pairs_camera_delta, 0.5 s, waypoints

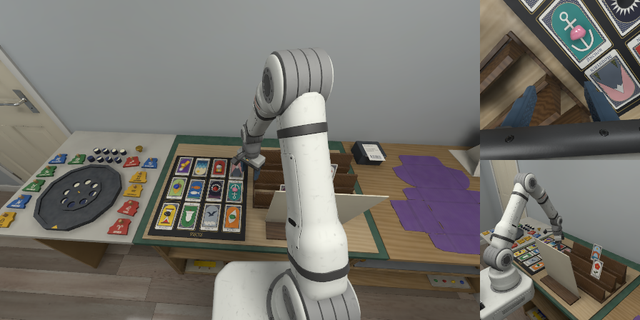R 43 56 863, 0 67 74, -76 -48 43, 60. Base. Head 0 48. Camera 803, 0 -67 -74

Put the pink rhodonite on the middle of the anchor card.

position x=+46 y=-38 z=-15 rotation rx=-0.1 ry=-22.8 rz=-25.7 | base forward=+0 left=+0 turn_left=+0.0 | head pan=+0.1 tilt=-0.1
